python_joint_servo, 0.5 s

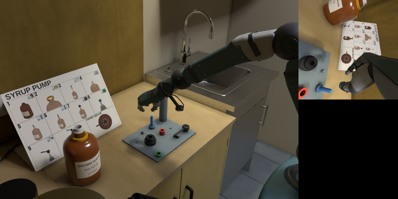R joints -11 19 108 5 -48, 655 98 936, 41 -38 -83, 68 73 0, 13, tips 15 27 124, 16 67 126, 6 44 75. Torso joints 507. Camera -4 781 1500, 61 -64 -48, -72 -69 0
arm.servo_j([-0.188, 0.326, 1.883, 0.089, -0.839])
arm.gripper.move(0.013)
arm.move_thumb(0.015, 0.027, 0.124)
arm.move_index(0.016, 0.067, 0.126)
arm.move_middle(0.006, 0.044, 0.075)
torso.move(0.507)

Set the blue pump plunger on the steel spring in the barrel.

arm.servo_j([-0.129, 0.400, 1.906, -0.021, -0.865])
arm.move_index(0.015, 0.067, 0.126)
